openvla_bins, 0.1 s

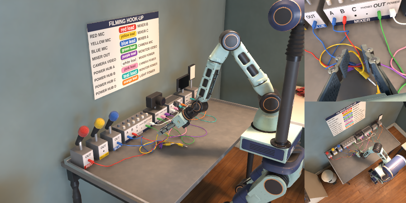R 58 163 1705, -65 50 57, 45 -36 82, 32. Base. Camera 899, -3 -92 -39

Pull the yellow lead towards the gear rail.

133 129 127 126 121 123 59 128 128 128
